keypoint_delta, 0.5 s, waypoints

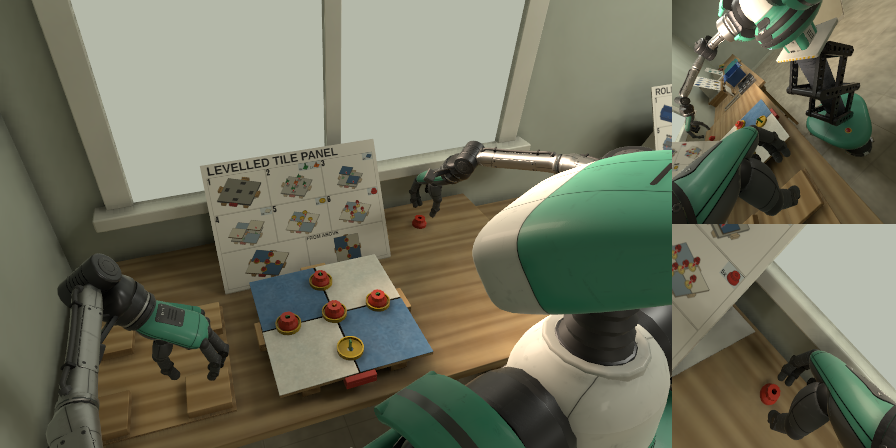R 236 725 1042, 0 100 0, -55 0 84, 42, tips 15 18 124, 24 75 125, 7 75 125, -10 40 66, -21 39 59. L -230 641 466, -1 100 1, -99 -1 -14, 42, tips 15 -18 124, 24 -75 126, 6 -75 125, -10 -40 66, -21 -39 60. Base. Camera 798, 0 60 80, 100 0 0

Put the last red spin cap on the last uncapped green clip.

R492548520503500497498500505t500500500i501500500m500500500r500500499l500500500 L500500500504501501495501500t499500500i500500500r500499499l500500500 B500500500
